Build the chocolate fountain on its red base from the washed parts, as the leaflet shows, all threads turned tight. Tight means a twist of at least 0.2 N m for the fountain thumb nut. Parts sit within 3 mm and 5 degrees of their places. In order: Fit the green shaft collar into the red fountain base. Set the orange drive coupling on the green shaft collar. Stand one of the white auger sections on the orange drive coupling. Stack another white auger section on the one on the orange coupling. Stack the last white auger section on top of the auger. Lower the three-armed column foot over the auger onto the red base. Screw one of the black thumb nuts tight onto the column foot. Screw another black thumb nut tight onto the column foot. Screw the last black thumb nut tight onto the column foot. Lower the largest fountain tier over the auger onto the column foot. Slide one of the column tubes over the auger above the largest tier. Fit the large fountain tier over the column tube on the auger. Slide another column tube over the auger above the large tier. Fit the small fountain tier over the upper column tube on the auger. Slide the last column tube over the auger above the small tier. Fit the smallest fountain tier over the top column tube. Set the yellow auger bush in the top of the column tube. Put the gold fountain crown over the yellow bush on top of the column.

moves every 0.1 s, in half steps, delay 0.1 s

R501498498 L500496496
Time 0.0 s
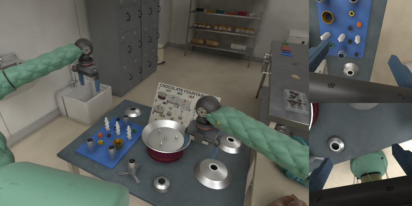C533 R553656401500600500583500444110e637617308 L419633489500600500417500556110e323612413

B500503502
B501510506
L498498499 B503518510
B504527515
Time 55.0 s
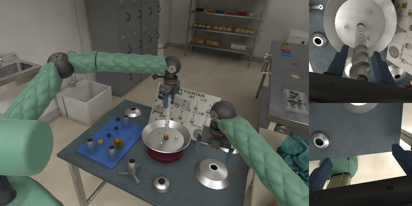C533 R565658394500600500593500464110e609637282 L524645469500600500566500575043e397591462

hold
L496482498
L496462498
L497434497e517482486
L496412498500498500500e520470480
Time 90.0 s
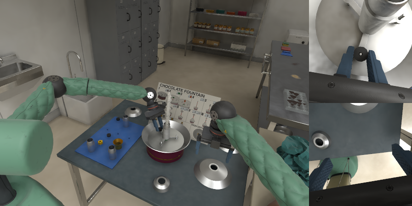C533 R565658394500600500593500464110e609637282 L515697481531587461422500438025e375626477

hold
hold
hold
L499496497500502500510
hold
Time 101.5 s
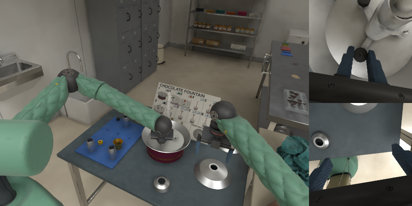C533 R565658394500600500593500464110e609637282 L517694456503587549600500493024e400613470

L498504499
L498502499
hold
hold
L498500499500500500510
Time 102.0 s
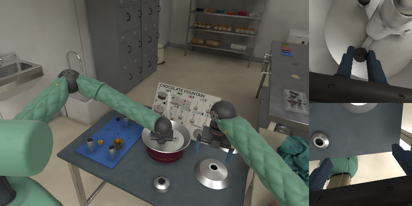C533 R565658394500600500593500464110e609637282 L517695456503587549600500493024e400614470

hold
L495502502
L492504508503500499500
L490502498
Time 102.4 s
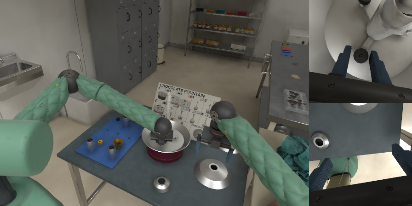C533 R565658394500600500593500464110e609637282 L516696457503587550600500493034e399614470

L493498475501500498492
L500496470500500500500
L508496482
L507496503e518502495
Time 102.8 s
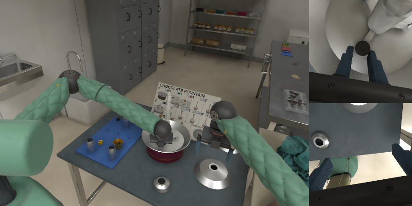C533 R565658394500600500593500464110e609637282 L517697453503586550600500493027e401614469

L505496524
L504496537
L500498535
L495498517
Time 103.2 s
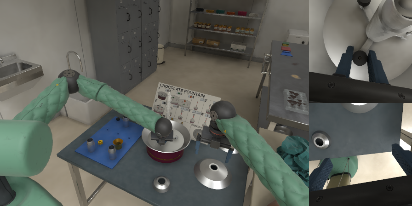C533 R565658395500600500593500464110e609637282 L517697459503587550600500493027e400614470

L490498493
L488496473
L489496460
L494496464
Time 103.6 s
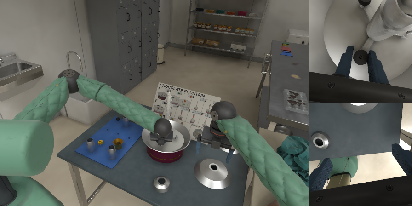C533 R565658394500600500593500464110e609637282 L516697455504586550600500493027e400614470

L504496482
L507496503
L507498525
L502498536
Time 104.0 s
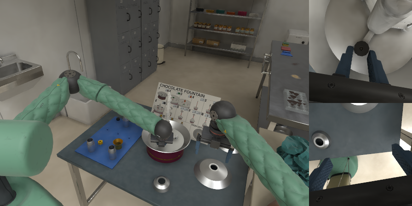C533 R564657394500600500593500464110e609637282 L517697455503587550600500494027e401614469

L498498534e497506503
L495496517
L490496493
L488496473
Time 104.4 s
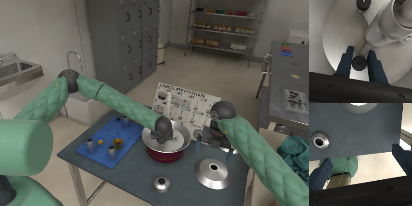C533 R565658394500600500593500464110e609637282 L517697459503587550600500493027e399614470

L489496460
L494496464
L504496482
L507496503
